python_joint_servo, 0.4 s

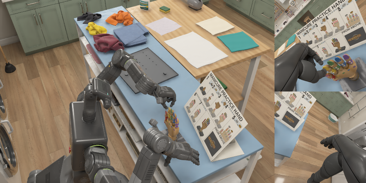R joints 157 69 -87 94 -82 108 -154, 412 -400 322, 0 0 -100, 100 0 0, 96, tips 15 -12 123, 21 106 124, 4 106 125, -13 107 122, -28 104 102. L joints 147 6 -89 86 91 -99 87, 483 -48 269, 8 2 -100, -98 -19 -9, 4, tips 15 -33 124, 16 -60 125, 6 -44 74, -10 -40 66, -21 -39 60. Torso joints 145. Base. Camera 146 -986 1296, 14 72 -68, 97 -24 -5
right.servo_j([2.735, 1.208, -1.514, 1.642, -1.439, 1.889, -2.683])
right.gripper.move(0.096)
right.move_thumb(0.015, -0.012, 0.123)
right.move_index(0.021, 0.106, 0.124)
right.move_middle(0.004, 0.106, 0.125)
right.move_ring(-0.013, 0.107, 0.122)
right.move_little(-0.028, 0.104, 0.102)
left.servo_j([2.563, 0.109, -1.551, 1.493, 1.589, -1.725, 1.524])
left.gripper.move(0.004)
left.move_thumb(0.015, -0.033, 0.124)
left.move_index(0.016, -0.060, 0.125)
left.move_middle(0.006, -0.044, 0.074)
left.move_ring(-0.010, -0.040, 0.066)
left.move_little(-0.021, -0.039, 0.060)
torso.move(0.145)
base.move(0.000, 0.000, 0.000)

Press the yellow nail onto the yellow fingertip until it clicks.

left.servo_j([2.558, 0.112, -1.553, 1.505, 1.585, -1.721, 1.534])
left.gripper.move(0.000)
left.move_thumb(0.014, -0.038, 0.124)
left.move_index(0.016, -0.057, 0.125)
left.move_middle(0.006, -0.043, 0.074)
left.move_ring(-0.010, -0.040, 0.067)
